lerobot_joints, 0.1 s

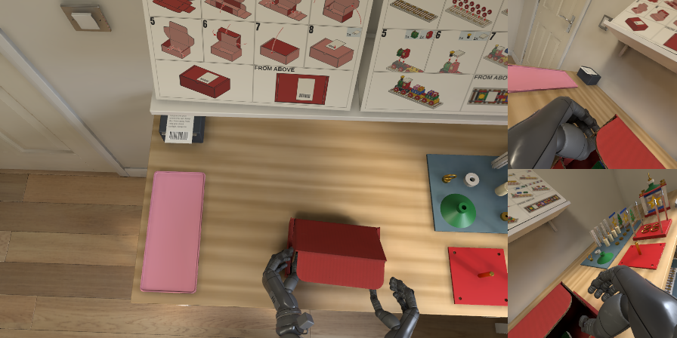R joints 40 28 -62 134 -26 -99 141, 478 -86 134, 79 47 -40, 51 -86 -1, 38, tips 15 21 124, 21 74 125, 4 74 125, -12 74 122, -27 76 109. L joints 34 27 -51 126 -30 -93 140, 523 136 120, 86 -34 -37, -37 -93 0, 1, tips 15 -39 124, 21 -56 126, 4 -54 126, -12 -54 121, -27 -52 109. Torso joints 208. Base. Camera 369 202 1163, 33 6 -94, 16 -99 -1
{"right_j1.pos": 39.8, "right_j2.pos": 28.5, "right_j3.pos": -61.6, "right_j4.pos": 134.0, "right_j5.pos": -25.6, "right_j6.pos": -99.0, "right_j7.pos": 140.8, "right_grip.pos": 40, "right_thumb_x.pos": 15.0, "right_thumb_y.pos": 20.6, "right_thumb_z.pos": 124.1, "right_index_x.pos": 21.1, "right_index_y.pos": 74.0, "right_index_z.pos": 125.0, "right_middle_x.pos": 3.8, "right_middle_y.pos": 74.0, "right_middle_z.pos": 125.2, "right_ring_x.pos": -12.3, "right_ring_y.pos": 74.4, "right_ring_z.pos": 121.6, "right_little_x.pos": -27.1, "right_little_y.pos": 76.1, "right_little_z.pos": 109.3, "left_j1.pos": 33.7, "left_j2.pos": 27.0, "left_j3.pos": -51.1, "left_j4.pos": 126.2, "left_j5.pos": -30.2, "left_j6.pos": -92.8, "left_j7.pos": 140.1, "left_grip.pos": 1, "left_thumb_x.pos": 14.5, "left_thumb_y.pos": -39.4, "left_thumb_z.pos": 124.1, "left_index_x.pos": 21.2, "left_index_y.pos": -56.0, "left_index_z.pos": 125.6, "left_middle_x.pos": 3.9, "left_middle_y.pos": -54.3, "left_middle_z.pos": 126.4, "left_ring_x.pos": -12.5, "left_ring_y.pos": -53.8, "left_ring_z.pos": 120.9, "left_little_x.pos": -27.2, "left_little_y.pos": -52.4, "left_little_z.pos": 108.5, "t1.pos": 207.8, "forward.pos": 0.0, "left.pos": 0.0, "turn_left.pos": 0.0}

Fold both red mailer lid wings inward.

{"right_j1.pos": 41.5, "right_j2.pos": 38.9, "right_j3.pos": -52.9, "right_j4.pos": 138.7, "right_j5.pos": -6.3, "right_j6.pos": -91.7, "right_j7.pos": 136.8, "right_grip.pos": 51, "right_thumb_x.pos": 15.0, "right_thumb_y.pos": 12.6, "right_thumb_z.pos": 124.1, "right_index_x.pos": 21.1, "right_index_y.pos": 81.0, "right_index_z.pos": 125.0, "right_middle_x.pos": 3.8, "right_middle_y.pos": 81.0, "right_middle_z.pos": 125.2, "right_ring_x.pos": -12.3, "right_ring_y.pos": 81.4, "right_ring_z.pos": 121.6, "right_little_x.pos": -27.1, "right_little_y.pos": 83.1, "right_little_z.pos": 109.3, "left_j1.pos": 33.7, "left_j2.pos": 27.1, "left_j3.pos": -51.1, "left_j4.pos": 126.2, "left_j5.pos": -29.7, "left_j6.pos": -92.6, "left_j7.pos": 140.0, "left_grip.pos": 0, "left_thumb_x.pos": 17.1, "left_thumb_y.pos": -49.4, "left_thumb_z.pos": 121.1, "left_index_x.pos": 20.6, "left_index_y.pos": -48.0, "left_index_z.pos": 122.8, "left_middle_x.pos": 4.9, "left_middle_y.pos": -46.6, "left_middle_z.pos": 123.0, "left_ring_x.pos": -12.4, "left_ring_y.pos": -53.8, "left_ring_z.pos": 120.9, "left_little_x.pos": -27.2, "left_little_y.pos": -53.2, "left_little_z.pos": 108.5, "t1.pos": 207.7, "forward.pos": 0.0, "left.pos": 0.0, "turn_left.pos": 0.0}
